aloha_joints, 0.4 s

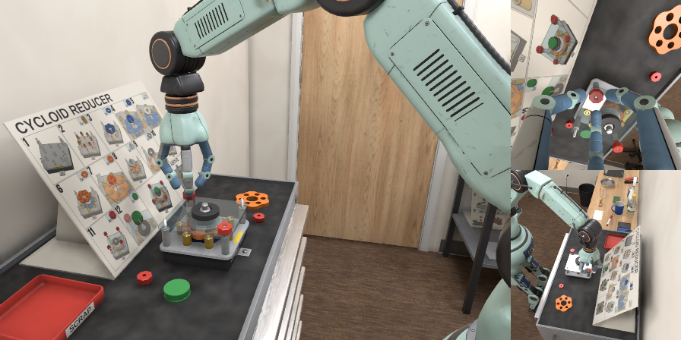R joints 23 31 78 2 65 160, 522 -225 1066, -1 0 -100, -100 7 1, 34, tips 0 -25 146, 22 13 146, -22 13 147. Torso joints 304. Base. Camera 222 431 1380, 22 -90 -37, -97 -24 0
[0.408, 0.549, 1.365, 0.043, 1.140, 2.792, 0.24, 0.000, -0.025, 0.146, 0.022, 0.013, 0.146, -0.022, 0.013, 0.147, 0.304, 0.000, 0.000, 0.000]

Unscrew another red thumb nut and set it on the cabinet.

[0.409, 0.565, 1.385, 0.046, 1.105, 2.813, 0.24, 0.000, -0.025, 0.146, 0.022, 0.012, 0.146, -0.021, 0.012, 0.146, 0.304, 0.000, 0.000, 0.000]
